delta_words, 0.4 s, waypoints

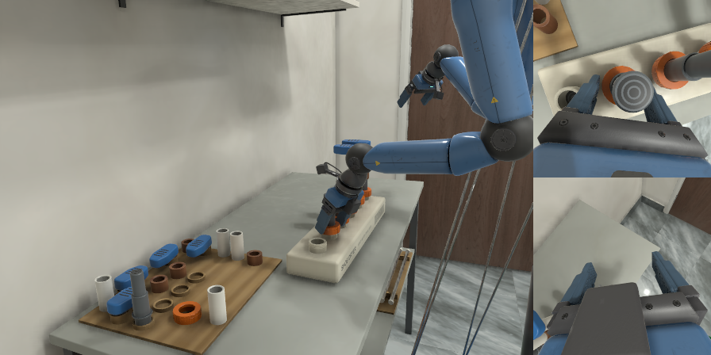R 535 172 1594, -23 71 67, 94 0 33, 94. L 156 437 1082, -28 89 36, 79 0 61, 70. Base. Camera 542, -1 27 96, 100 5 0

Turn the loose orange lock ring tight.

R right 0 L right 0 tipaway 0 close 16 B500500500
